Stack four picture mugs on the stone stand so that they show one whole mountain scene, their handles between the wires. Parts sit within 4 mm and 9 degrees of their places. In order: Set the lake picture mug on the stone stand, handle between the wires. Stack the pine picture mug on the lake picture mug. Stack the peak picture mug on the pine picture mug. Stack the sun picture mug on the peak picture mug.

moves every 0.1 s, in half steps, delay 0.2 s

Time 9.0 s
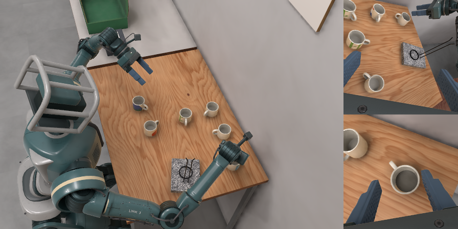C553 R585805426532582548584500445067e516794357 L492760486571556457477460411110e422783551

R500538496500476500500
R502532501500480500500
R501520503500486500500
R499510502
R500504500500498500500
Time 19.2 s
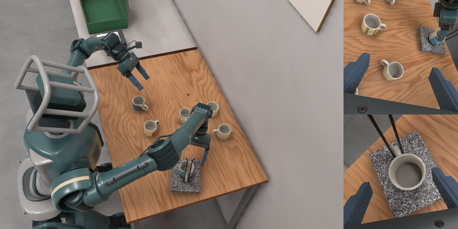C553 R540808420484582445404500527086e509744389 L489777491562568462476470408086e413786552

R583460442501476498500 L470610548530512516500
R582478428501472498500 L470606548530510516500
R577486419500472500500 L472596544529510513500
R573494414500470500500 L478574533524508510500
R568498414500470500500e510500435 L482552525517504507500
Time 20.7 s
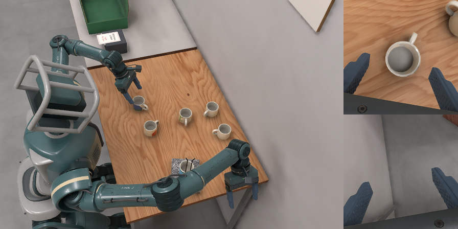C553 R583797371519583448406500466086e512746356 L478814507543589485467500406086e391781552

L501502498
L505516496
L508532493500502500500
L512546490
L515552490502502501500
L513544493502500501500
L509532496500500500461
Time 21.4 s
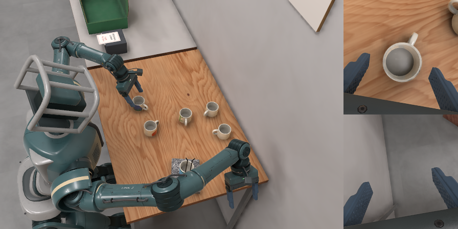C553 R583797371519583448406500466086e512746356 L480820506543589484466500406086e393784552

L505520498
L504512497
hold
hold
L500500500
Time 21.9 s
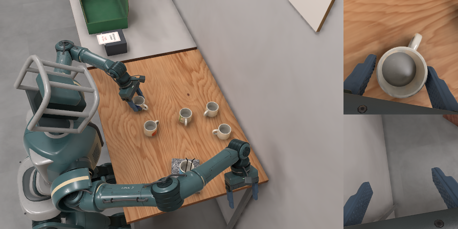C553 R583797371519583448406500466086e512746356 L482828504542589484465500406065e395789552

hold
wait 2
L506484494500504500500
L512464486500510500500
L524440472500518500500
L533426459500524500500
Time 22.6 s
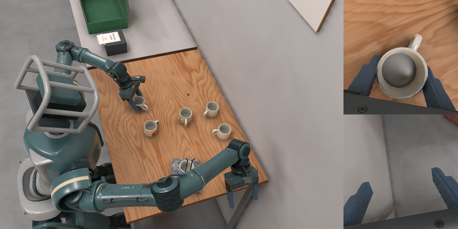C553 R583797371519583448406500466086e512746356 L483826504542589484464500407057e398790552

L540422446500528500500
L546426436500528500500
L549434429500530500500
L553444422500530500500
L555456418500530500500
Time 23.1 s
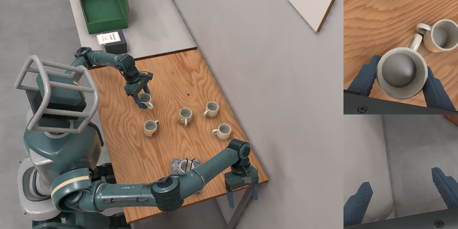C553 R583797371519583448406500466086e512746356 L491809493538589476446500416057e421797549

L557464415500530500500
L558474413498530499500
L559480411498528499500
L559490411499528497500
L559496411501530498500
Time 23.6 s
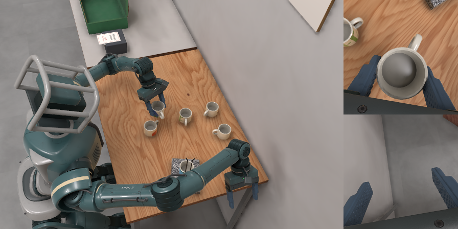C553 R583797371519583448406500466086e512746356 L507798469528590466423499436057e455793533

L559502411500530500500
L558504408498528499500
L557508410498528499500
L556508412498528499500
L555508414498526499500
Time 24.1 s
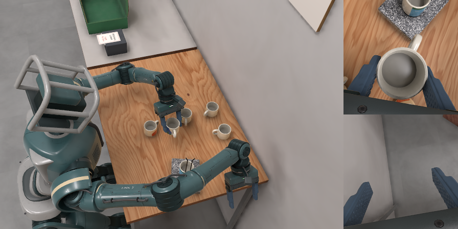C553 R583797371519583448406500466086e512746356 L521798448519590460410499456057e469789517

L549506420499522497500
L537504438499516497500
L526502460498510499500
L514500482498506499500
hold
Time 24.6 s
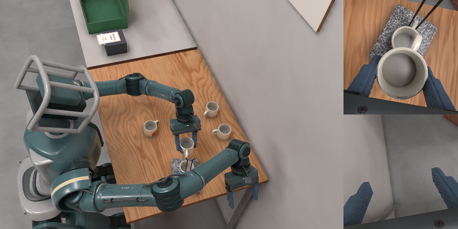C553 R583797371519583448406500466086e512746356 L534799426510590457403500477057e480783495

hold
hold
L499510486500498500500
L497520471
L497530460
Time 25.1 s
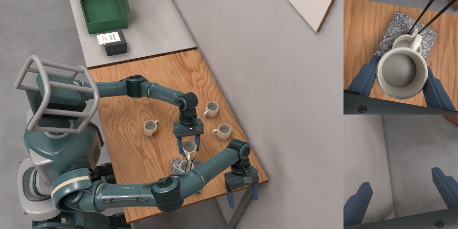C553 R583797371519583448406500466086e512746356 L535799425509589456402500479057e480783494

L498532458498500499500
L498530465
L499524477
L498518490
L499518497
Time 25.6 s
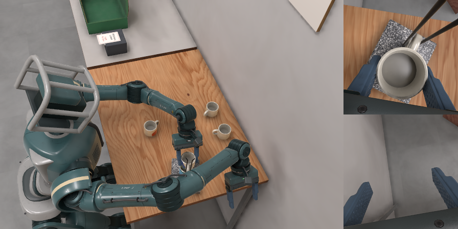C553 R583797371519583448406500466086e512746356 L534807415510589456402500478057e481786490

L500514500
L502510501
hold
L499502502
hold
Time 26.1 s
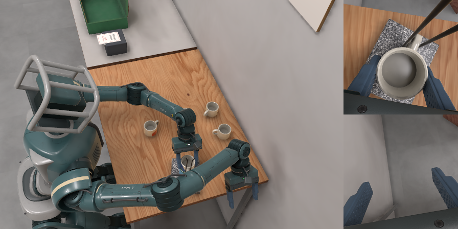C553 R583797371519583448406500466086e512746356 L534811414510589455402500478057e481789489

L500502500
L500502500500500500528
hold
hold
hold
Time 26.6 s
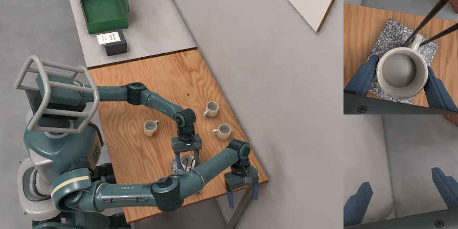C553 R583797371519583448406500466086e512746356 L534811414510589456402500478071e480789489

hold
hold
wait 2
L499492515500498500500
L499484536
L503480563498494499500
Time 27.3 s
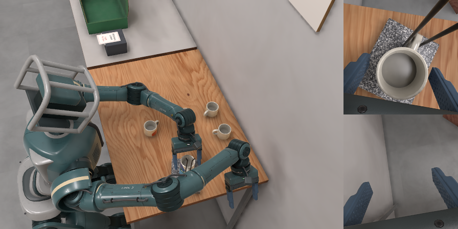C553 R583797371519583448406500466086e512746356 L534811414510589455402500478085e480789489

L510480580496488498500
L524486592496482500500e480512555
L538492595494476499500e481510549
L551502591494470499500
L560506584493466496500
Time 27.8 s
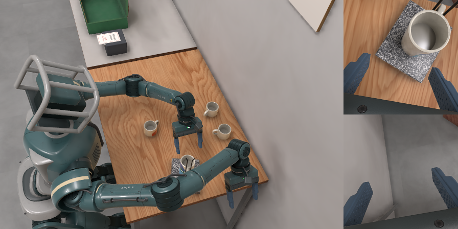C553 R583797371519583448406500466086e512746356 L539806436517587454406500466085e476790503

L561508573493464496500
L560508566494464494500
L562508558494464494500
L563510552492466494500
L568512547493466492500
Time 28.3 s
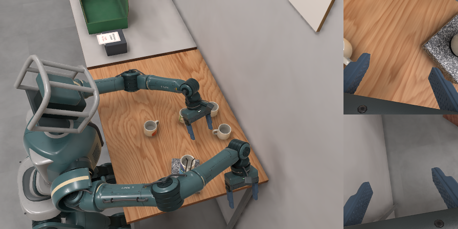C553 R583797371519583448406500466086e512746356 L554808454534584457421500438085e474790509

L569516546495464493500
L568520543497466494500
L567520540497470494500
L554518531497476494500
L536512522498482495500
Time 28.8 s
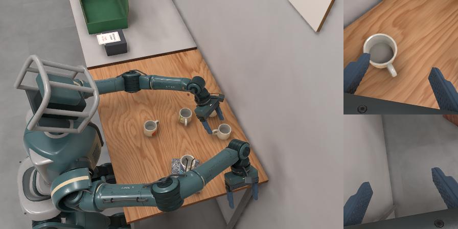C553 R583797371519583448406500466086e512746356 L572813466550579465443500418085e475789506

L518506509
L507502504
hold
hold
L505514496
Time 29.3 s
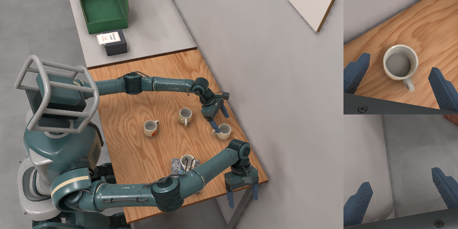C553 R583797371519583448406500466086e512746356 L577814469554578469450500414085e476789504

L509532491
L514546487499502502500
L516550488
L515542490
L511530492500500500462
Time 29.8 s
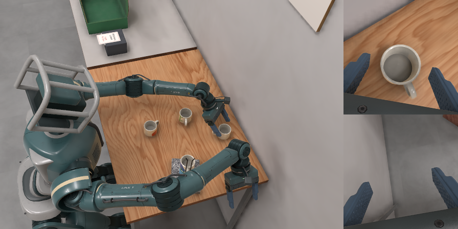C553 R583797371519583448406500466086e512746356 L579821467553578468449500414085e477790501

L506518497
L504510497
L503506499
hold
hold
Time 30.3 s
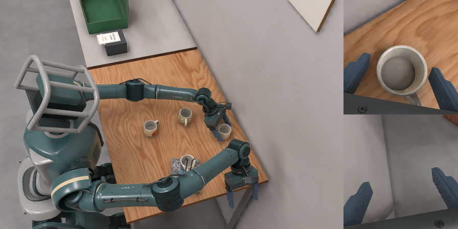C553 R583797371519583448406500466086e512746356 L581828466553578468449499414084e478792496

hold
hold
hold
L494486499500494500500
L488470496500486500500
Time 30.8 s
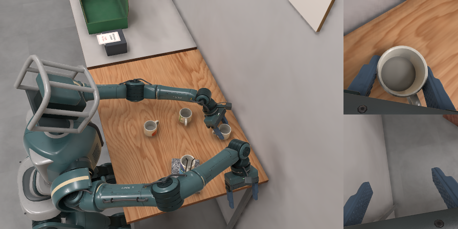C553 R583797371519583448406500466086e512746356 L581828466553578468449499414057e478792496

L479450493501478498500e489504533
L469440490498470499500e488504535
L456442485498464499500
L444452482500464500500
L432472475500464500500
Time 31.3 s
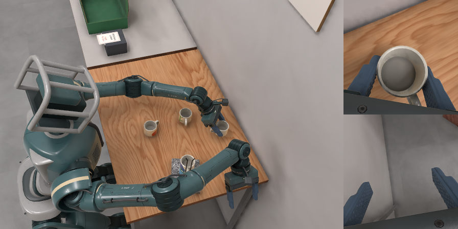C553 R583797371519583448406500466086e512746356 L576817464559578478465499406057e476792502

L425492471500462500500
L419508468499462502500
L417516469501464503500
L417522469501464503500
L422522472500466500500
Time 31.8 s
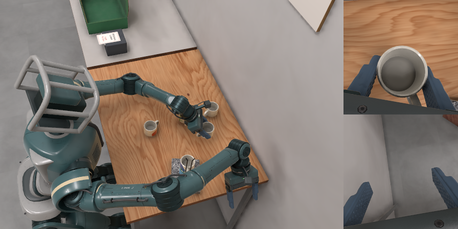C553 R583797371519583448406500466086e512746356 L555813457563578500501500400057e473796509

L438518476500474500500e503498495
L456514485499482502500e504484502
L479508493e504484502
hold
L500502500502500501500
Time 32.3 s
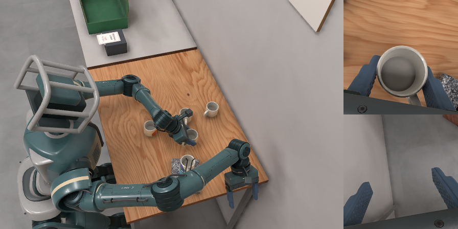C553 R583797371519583448406500466086e512746356 L541817452562578513521499402057e473797508

hold
hold
L500518500
L500538500499500502500
L500546500
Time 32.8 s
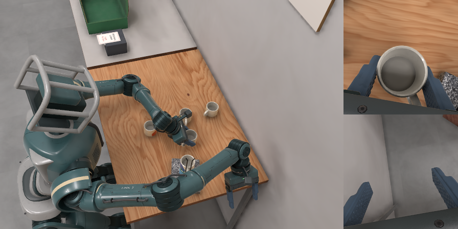C553 R583797371519583448406500466086e512746356 L541819452561578513521500402057e473796508

L500538500
L498526499
L500516500
hold
hold
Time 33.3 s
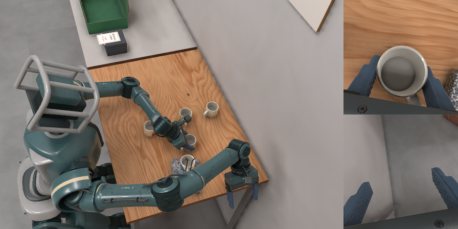C553 R583797371519583448406500466086e512746356 L541827452561578513522500402057e471801508

hold
L498504499500500500529
hold
hold
hold
hold
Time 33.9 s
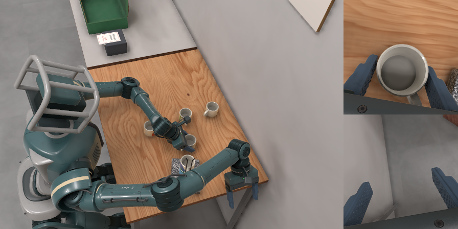C553 R583797371519583448406500466086e512746356 L541828452561578513522499402075e471801508

hold
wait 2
L500476500500502500500
L498452499500506500500
L496428498499516502500
L496418498500524504500
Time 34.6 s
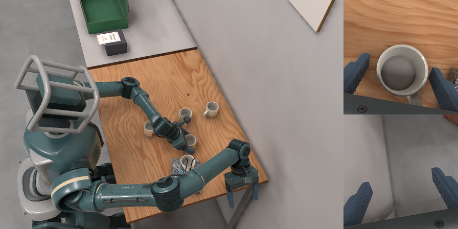C553 R583797371519583448406500466086e512746356 L541825452561578512521499402086e472799509

L500426500500532504500
L503446499500538504500
L504466500500540504500
L504474500500540504500
L504480502500540504500
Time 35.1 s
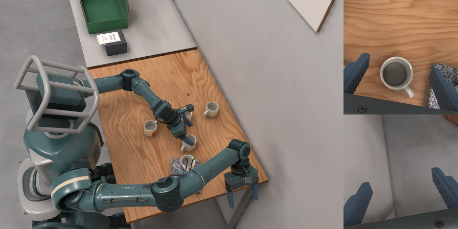C553 R583797371519583448406500466086e512746356 L541808451560580496494500400086e471791514

L504486502500538504500
L504492502500538504500
L503496504502540505500
L501500503503540504500
L500502504503540504500
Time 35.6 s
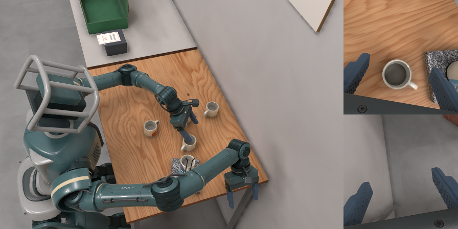C553 R583797371519583448406500466086e512746356 L541804452553582479463500407086e470789517

L498506504503540504500
L497508505503538504500
L495512504503538504500
L494514503503540504500
L494516503504540502500
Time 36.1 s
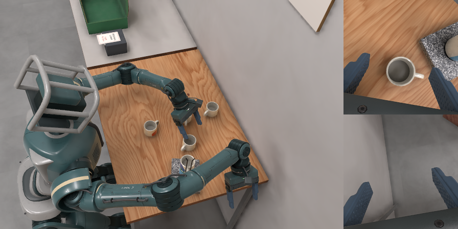C553 R583797371519583448406500466086e512746356 L541805453539585464433500426086e469789518

L493518505504540502500
L493520505504540502500
L495520504504540502500
L495520504505540503500
L495518504506538501500
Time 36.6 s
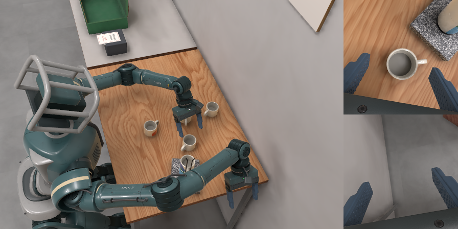C553 R583797371519583448406500466086e512746356 L540809454523587455411500454086e469790517

L496516503504538500500
L498514504503536499500
L499510502503528499500
L499508502502518501500
L500504500502508501500
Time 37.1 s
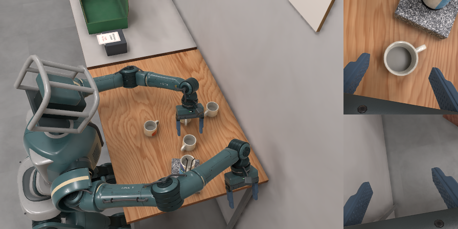C553 R583797371519583448406500466086e512746356 L539814455505588454401500490086e472789512

hold
hold
hold
L502516496500502500500
L503532490503502499500
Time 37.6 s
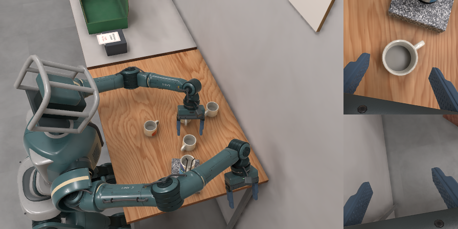C553 R583797371519583448406500466086e512746356 L539815455502589454400500495086e473788511

L502546483
L501548480
L501544485
L501532489500502500461
L499520493
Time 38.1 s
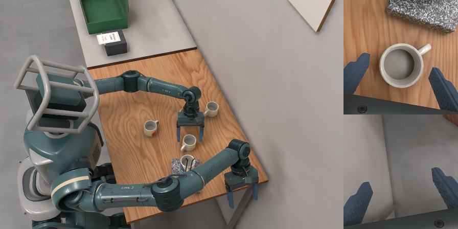C553 R583797371519583448406500466086e512746356 L539824452502589455400500496086e473792510

L500510496
L501504498
hold
hold
hold
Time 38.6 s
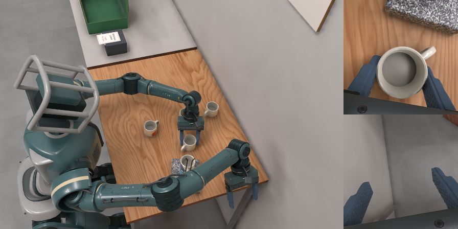C553 R583797371519583448406500466086e512746356 L539828450501589455400500497057e473794508

hold
L498484499500494500500
L494462499500488500500
L490432497500480500500
L488414493500474500500
L485406490500468500500
